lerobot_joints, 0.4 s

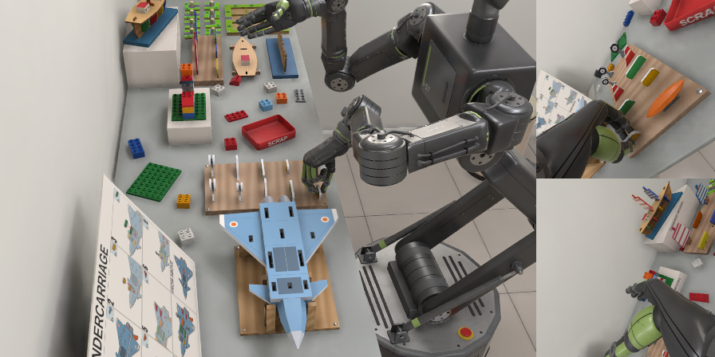R joints 37 26 5 135 31 -91 124, 507 -233 344, 73 68 2, 63 -66 -40, 96, tips 15 -12 123, 21 106 124, 4 106 125, -13 107 122, -28 104 102. L joints 92 21 -108 125 -133 100 -84, 400 82 38, 3 34 -94, -100 7 0, 5, tips 15 -36 124, 23 -58 125, 6 -54 126, -10 -40 66, -21 -39 60. Torso joints 327. Base. Camera 743 1230 1081, -14 -75 -65, -99 17 2
{"right_j1.pos": 37.4, "right_j2.pos": 26.0, "right_j3.pos": 4.7, "right_j4.pos": 135.1, "right_j5.pos": 31.2, "right_j6.pos": -91.2, "right_j7.pos": 123.5, "right_grip.pos": 100, "right_thumb_x.pos": 14.9, "right_thumb_y.pos": -12.0, "right_thumb_z.pos": 123.1, "right_index_x.pos": 21.1, "right_index_y.pos": 105.6, "right_index_z.pos": 124.2, "right_middle_x.pos": 3.9, "right_middle_y.pos": 106.3, "right_middle_z.pos": 125.3, "right_ring_x.pos": -12.6, "right_ring_y.pos": 106.7, "right_ring_z.pos": 121.6, "right_little_x.pos": -28.1, "right_little_y.pos": 104.4, "right_little_z.pos": 102.2, "left_j1.pos": 91.7, "left_j2.pos": 21.0, "left_j3.pos": -108.4, "left_j4.pos": 124.9, "left_j5.pos": -132.6, "left_j6.pos": 99.6, "left_j7.pos": -84.3, "left_grip.pos": 6, "left_thumb_x.pos": 14.9, "left_thumb_y.pos": -36.0, "left_thumb_z.pos": 124.3, "left_index_x.pos": 23.4, "left_index_y.pos": -58.3, "left_index_z.pos": 125.2, "left_middle_x.pos": 6.0, "left_middle_y.pos": -54.5, "left_middle_z.pos": 125.8, "left_ring_x.pos": -9.7, "left_ring_y.pos": -40.4, "left_ring_z.pos": 66.1, "left_little_x.pos": -20.9, "left_little_y.pos": -39.4, "left_little_z.pos": 60.0, "t1.pos": 327.3, "forward.pos": 0.0, "left.pos": 0.0, "turn_left.pos": 0.0}

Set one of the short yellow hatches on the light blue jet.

{"right_j1.pos": 37.4, "right_j2.pos": 26.0, "right_j3.pos": 4.7, "right_j4.pos": 135.1, "right_j5.pos": 31.2, "right_j6.pos": -91.2, "right_j7.pos": 123.5, "right_grip.pos": 100, "right_thumb_x.pos": 14.9, "right_thumb_y.pos": -12.0, "right_thumb_z.pos": 123.1, "right_index_x.pos": 21.1, "right_index_y.pos": 105.6, "right_index_z.pos": 124.3, "right_middle_x.pos": 3.9, "right_middle_y.pos": 106.3, "right_middle_z.pos": 125.3, "right_ring_x.pos": -12.6, "right_ring_y.pos": 106.7, "right_ring_z.pos": 121.6, "right_little_x.pos": -28.2, "right_little_y.pos": 104.3, "right_little_z.pos": 102.2, "left_j1.pos": 93.1, "left_j2.pos": 21.4, "left_j3.pos": -107.1, "left_j4.pos": 125.6, "left_j5.pos": -130.8, "left_j6.pos": 100.2, "left_j7.pos": -85.0, "left_grip.pos": 2, "left_thumb_x.pos": 14.9, "left_thumb_y.pos": -35.3, "left_thumb_z.pos": 124.6, "left_index_x.pos": 23.5, "left_index_y.pos": -50.8, "left_index_z.pos": 125.2, "left_middle_x.pos": 6.0, "left_middle_y.pos": -53.5, "left_middle_z.pos": 124.8, "left_ring_x.pos": -9.8, "left_ring_y.pos": -40.4, "left_ring_z.pos": 66.1, "left_little_x.pos": -20.6, "left_little_y.pos": -39.4, "left_little_z.pos": 60.1, "t1.pos": 327.3, "forward.pos": 0.0, "left.pos": -0.2, "turn_left.pos": 0.0}
